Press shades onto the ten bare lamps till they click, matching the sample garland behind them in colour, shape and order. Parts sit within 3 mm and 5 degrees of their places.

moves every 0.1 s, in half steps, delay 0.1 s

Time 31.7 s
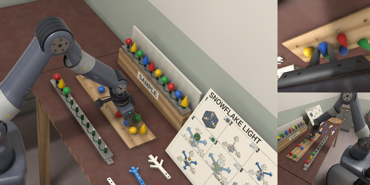C542 R529820571528595514452501588025e460704534

R416454531500488500500
R405468534502486501500
R400480534502484501500
R399486536499484502500
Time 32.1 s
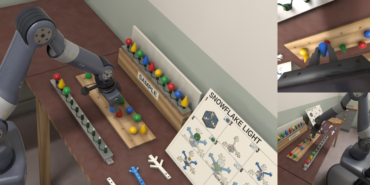C542 R513812577527595516446501584025e449697533

R399488536499484502500
R401494537500484500500
R404498536502484501500
R410502531501486503500
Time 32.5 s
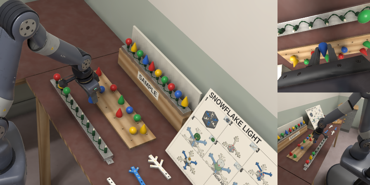C542 R491810585525595519436501577025e437693533

R424504527501490503500
R445508520500494500500
R467508510
hold
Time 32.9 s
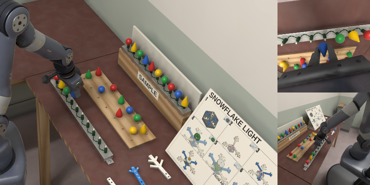C542 R474812592523595521430501572025e430692534

R498500499
hold
hold
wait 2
R503500497
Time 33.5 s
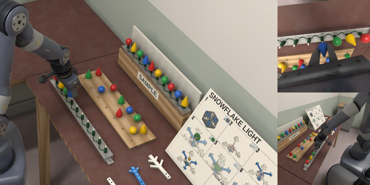C542 R473812592523595521430501572025e430692534

hold
hold
hold
R500506500
R500516500499500502500
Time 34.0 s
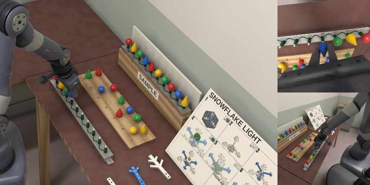C542 R473813592523595521430501572025e431692535

R501522498
R501522498
R499522497
R499524497
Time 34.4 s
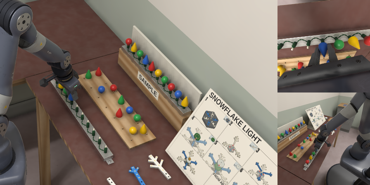C542 R473818592522595521430500572025e433694538

R499522497
R499520496
R497526495
R497530495
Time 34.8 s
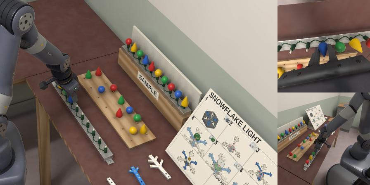C542 R473819592523595522430500572025e434694540

R497530495
hold
hold
hold
R499514496
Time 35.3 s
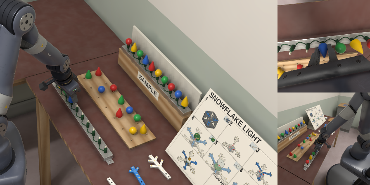C542 R474820592523595522430500571025e434695540

R499504496
R499498497
R499494497
hold
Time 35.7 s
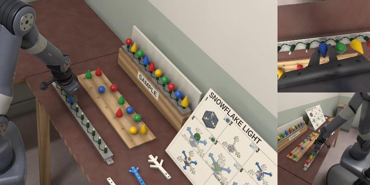C542 R474820592522595521430500572025e434695540

hold
R499494497500500500511
hold
hold
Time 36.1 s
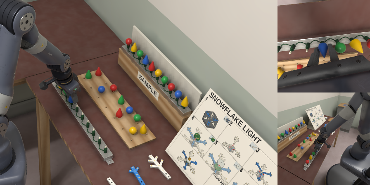C542 R473819592522595522430500572036e434694540

hold
R501486498
R501462498
R514446496
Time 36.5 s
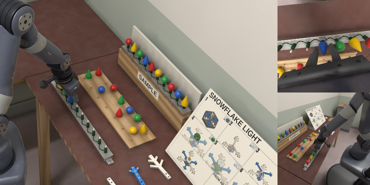C542 R473816592522595521430500572036e432693537

R539444492500502500500
R564458485500504500500
R583476483500508500500
R592494482500510500500
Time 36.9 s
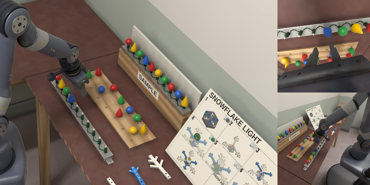C542 R486807590523595521432500574036e434692532

R595502481500512500500
R595506479500512500500
R595510479500510500500
R589516481500510500500
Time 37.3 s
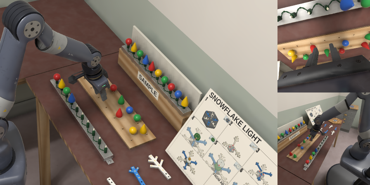C542 R507808586524595519439500579036e445696534

R582520483501510498500
R566522486501508498500
R544522489
R523518493
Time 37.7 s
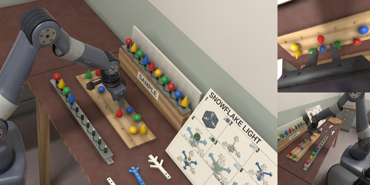C542 R521813583525595517443500582036e455702536

hold
hold
hold
hold
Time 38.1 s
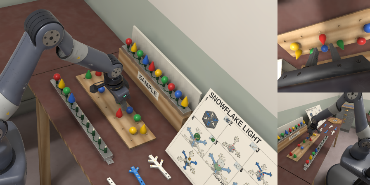C542 R522814583525595517443500582036e456702537

hold
hold
R498498499
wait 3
R498518499500502500500
R498536499
R498544499
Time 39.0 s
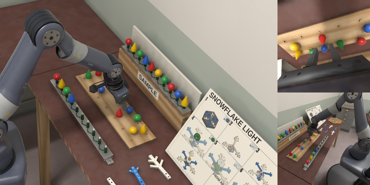C542 R522815583525595517443500582036e456703537

R499540497
R499532497
R499522497
R499510497
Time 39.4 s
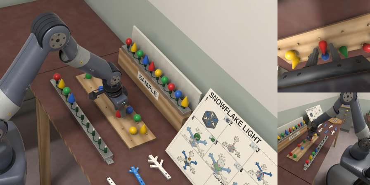C542 R522825583525595517444500583036e461707541

hold
hold
R498498499501500498464
hold
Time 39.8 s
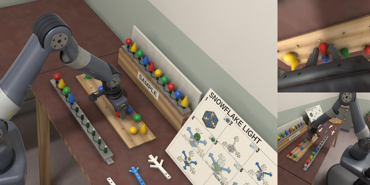C542 R522826583525595517444500583036e461707541

hold
R501498498
R499496497
R484478497
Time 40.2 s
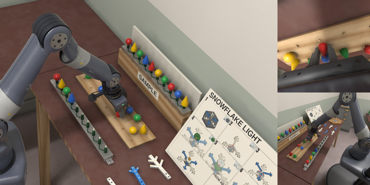C542 R522825583526595517444500583025e461707541

R465460499500498500500
R433456499500492500500
R406462498500484500500
R392466496500480500500
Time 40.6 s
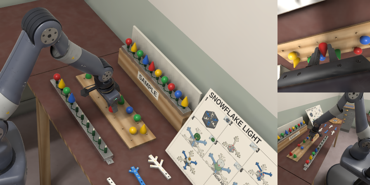C542 R512818583525595518440501580025e454702538

R392470496499480502500
R396476497499482502500
R406482498500484500500
R427492497500488500500
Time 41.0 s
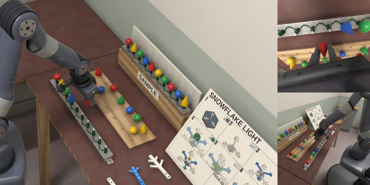C542 R486812582523595522429501570025e436692531

R448500498499492502500
R475502498
R492500499
hold
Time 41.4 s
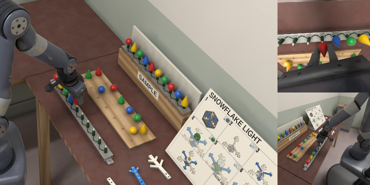C542 R479812582521595522426501567025e432691530

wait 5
R501500498
hold
hold
R501498498
R501502498
R501512496502498501500
R499520496
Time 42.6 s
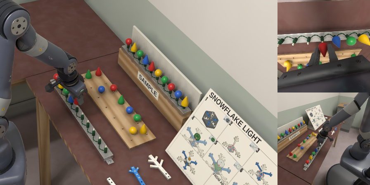C542 R480813582521595522426501567025e433691530

R499522496
R499522497
R499522497
R499522497
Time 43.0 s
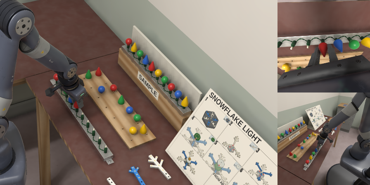C542 R480818582521595523426500567025e436693533

R501522498
R499524497
R499530497
R499530496
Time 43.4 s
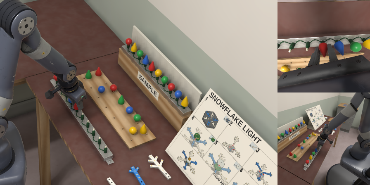C542 R480819582522595524425500567025e437693535

hold
R499524496
hold
hold
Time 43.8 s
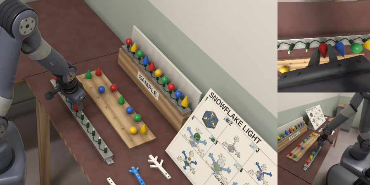C542 R480820582522595524425500567025e437694535

R499514496
R499504497
R501498498
R501494498
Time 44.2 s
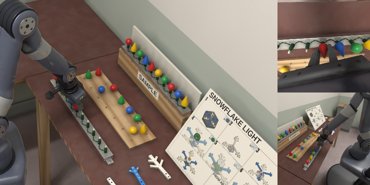C542 R480820582521595524425500567025e437694534

hold
hold
R501494498500500500511
hold
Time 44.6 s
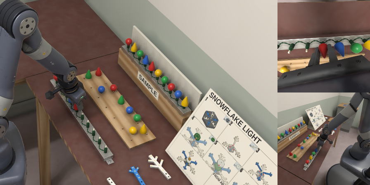C542 R480820582521595523425500567028e437694535

hold
hold
R499486497
R501462498
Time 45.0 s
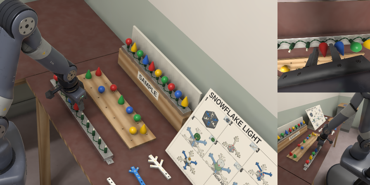C542 R480819582521595523426500567036e436693533

R510442495500502500500
R530432487500506500500
R554440478500510500500
R573462470500514500500
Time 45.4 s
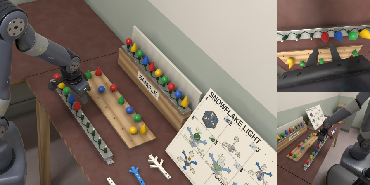C542 R486805579522595522428500570036e431690525

R586482463500520500500
R593494461500522500500
R591500461498522499500
R591506461498524499500
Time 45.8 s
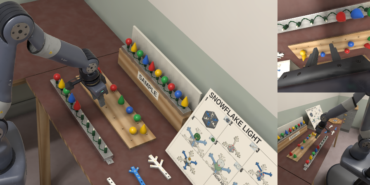C542 R505803572525595519440500580036e439692525

R591510461500524500500
R591514461501524498500
R586518463499520497500
R578520467499516497500
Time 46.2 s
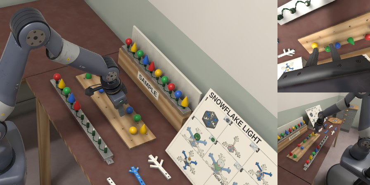C542 R525806564528595514454500589036e451697526

R564522471500514500500
R542522480500510500500
R523518489
R508508496501502498500
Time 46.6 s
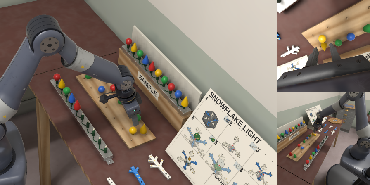C542 R535811559528595512461500592036e459701527

hold
hold
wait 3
R498498499
hold
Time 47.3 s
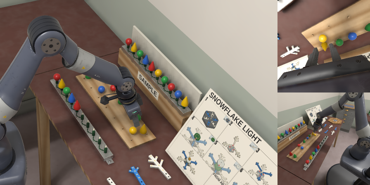C542 R535811559529595512461500592036e459701527

hold
R496518499
R496538499
R498546499
R500542500
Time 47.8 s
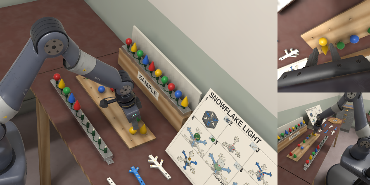C542 R535817560529595512461500592036e462704528

R498534499
R498522499
R499510497
hold
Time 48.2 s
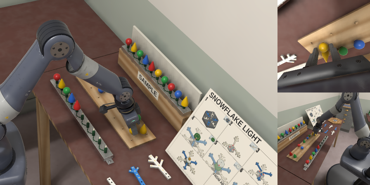C542 R535823560529595512461500592036e465706530

hold
R498498499
R498498499500500500464
hold
hold
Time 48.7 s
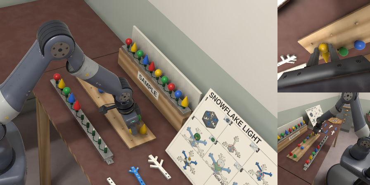C542 R535823560529595512461500592029e465706530

hold
R496496499
R485480501
R468464506500498500500
R441460514500490500500
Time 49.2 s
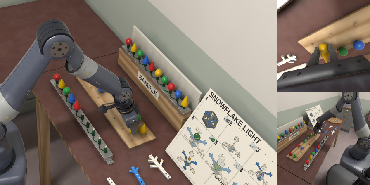C542 R534822560529595512461500592028e464705529

R413466520500484500500
R402470522500482500500
R398474523500480500500
R399478524499478502500
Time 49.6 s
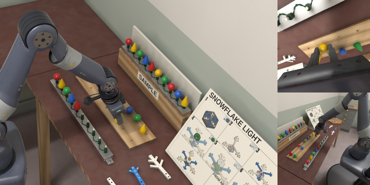C542 R515813564528595515451501587028e447695527

R398480523499478502500
R402482522499480502500
R413486520502482501500
R432494515502488501500
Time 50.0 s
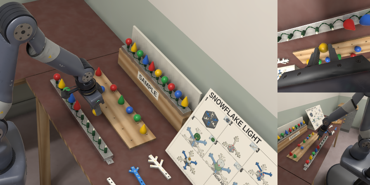C542 R494810570525595518438501578028e434690524

R453502508499494502500
R475502504499496502500
hold
hold
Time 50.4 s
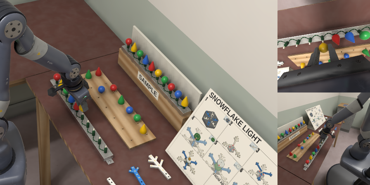C542 R485810572524595520434501575028e431689524

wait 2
R501500498
R503500499
hold
R501500498
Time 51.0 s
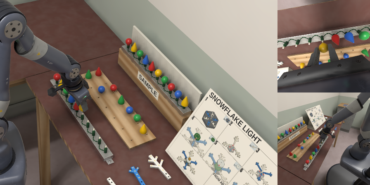C542 R485810571523595520434501575028e431689524

hold
hold
R501508498
R501516496
R499522496
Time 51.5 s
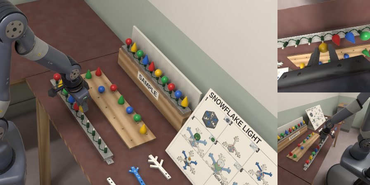C542 R485811571523595520434501575028e432690524

R499522497
R498524499
R500524500
R499522497
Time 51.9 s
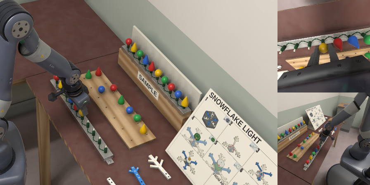C542 R485817571523595520434501575028e436692528

R499522496
R499526496
R499530496
hold
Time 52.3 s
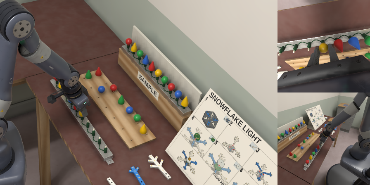C542 R485817571525594521434500575028e437691528

R499530496497500503500
hold
hold
R499512497
